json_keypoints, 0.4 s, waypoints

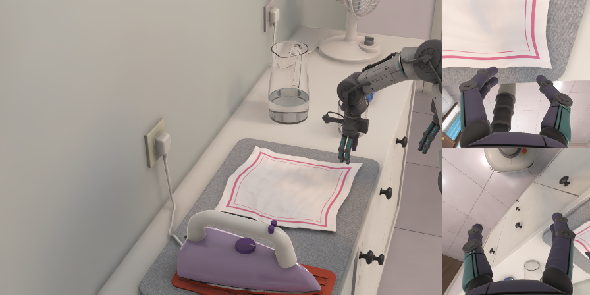R 274 25 934, 0 0 -100, 0 100 0, 83, tips 0 -50 96, 8 49 97, -8 49 97. L 369 210 906, -1 2 -100, 60 -80 -2, 48, tips 0 32 97, 8 -28 97, -8 -28 97. Camera -718 970 1760, 78 -31 -54, -39 -92 -4
{"right": {"points": [274.2, 25.4, 1054.1, 274.3, -26.2, 934.1, 274.3, 77.0, 934.1], "thumb": [0.0, -49.8, 96.1], "index": [7.6, 49.0, 96.9], "middle": [-7.6, 49.0, 96.9]}, "left": {"points": [370.0, 208.2, 1025.6, 389.1, 182.7, 905.0, 348.1, 237.4, 906.3], "thumb": [0.0, 31.7, 96.6], "index": [7.6, -28.0, 96.9], "middle": [-7.6, -28.0, 96.9]}}

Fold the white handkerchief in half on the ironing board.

{"right": {"points": [274.2, 25.5, 1054.0, 274.4, -26.1, 934.0, 274.3, 77.1, 934.1]}, "left": {"points": [388.4, 189.5, 991.6, 408.5, 165.9, 871.0, 365.3, 216.6, 872.3], "thumb": [0.0, 29.2, 96.3], "index": [7.6, -28.7, 96.9], "middle": [-7.6, -28.7, 96.9]}}
